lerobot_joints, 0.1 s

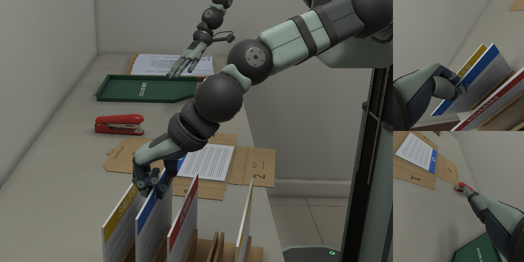R joints 140 47 -6 120 -7 -1 -76, 429 -272 122, -4 5 -100, 79 62 0, 25, tips 46 87 63, 22 120 81, 4 129 85, -15 122 81. L joints 119 63 30 59 22 -34 -87, 553 543 170, 1 0 -100, -96 27 -1, 0, tips 12 -32 104, 18 -43 106, 4 -43 105, -8 -34 50. Torso joints 727. Base. Camera 553 1270 579, -8 -92 -38, -100 8 3
{"right_j1.pos": 140.1, "right_j2.pos": 46.7, "right_j3.pos": -5.8, "right_j4.pos": 120.4, "right_j5.pos": -7.5, "right_j6.pos": -1.3, "right_j7.pos": -76.4, "right_grip.pos": 31, "right_thumb_x.pos": 46.4, "right_thumb_y.pos": 87.4, "right_thumb_z.pos": 62.6, "right_index_x.pos": 22.3, "right_index_y.pos": 120.4, "right_index_z.pos": 81.4, "right_middle_x.pos": 3.6, "right_middle_y.pos": 129.2, "right_middle_z.pos": 85.3, "right_ring_x.pos": -14.6, "right_ring_y.pos": 122.5, "right_ring_z.pos": 81.4, "left_j1.pos": 119.1, "left_j2.pos": 62.8, "left_j3.pos": 29.8, "left_j4.pos": 59.4, "left_j5.pos": 22.4, "left_j6.pos": -33.7, "left_j7.pos": -87.1, "left_grip.pos": 0, "left_thumb_x.pos": 11.8, "left_thumb_y.pos": -32.0, "left_thumb_z.pos": 103.8, "left_index_x.pos": 18.1, "left_index_y.pos": -43.3, "left_index_z.pos": 105.6, "left_middle_x.pos": 4.3, "left_middle_y.pos": -43.4, "left_middle_z.pos": 105.4, "left_ring_x.pos": -8.5, "left_ring_y.pos": -33.9, "left_ring_z.pos": 50.3, "t1.pos": 726.9, "forward.pos": 0.0, "left.pos": 0.0, "turn_left.pos": 0.0}

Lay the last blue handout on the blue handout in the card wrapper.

{"right_j1.pos": 139.8, "right_j2.pos": 46.6, "right_j3.pos": -5.6, "right_j4.pos": 120.3, "right_j5.pos": -7.5, "right_j6.pos": -1.3, "right_j7.pos": -76.4, "right_grip.pos": 31, "right_thumb_x.pos": 46.6, "right_thumb_y.pos": 87.1, "right_thumb_z.pos": 62.5, "right_index_x.pos": 22.4, "right_index_y.pos": 120.5, "right_index_z.pos": 81.5, "right_middle_x.pos": 3.7, "right_middle_y.pos": 129.2, "right_middle_z.pos": 85.4, "right_ring_x.pos": -14.7, "right_ring_y.pos": 123.6, "right_ring_z.pos": 80.4, "left_j1.pos": 127.0, "left_j2.pos": 61.7, "left_j3.pos": 28.3, "left_j4.pos": 59.2, "left_j5.pos": 29.8, "left_j6.pos": -36.0, "left_j7.pos": -89.2, "left_grip.pos": 0, "left_thumb_x.pos": 14.8, "left_thumb_y.pos": -50.8, "left_thumb_z.pos": 95.4, "left_index_x.pos": 17.0, "left_index_y.pos": -32.0, "left_index_z.pos": 100.6, "left_middle_x.pos": 4.2, "left_middle_y.pos": -33.1, "left_middle_z.pos": 99.3, "left_ring_x.pos": -8.5, "left_ring_y.pos": -34.4, "left_ring_z.pos": 49.2, "t1.pos": 727.2, "forward.pos": -0.1, "left.pos": 0.0, "turn_left.pos": 0.0}
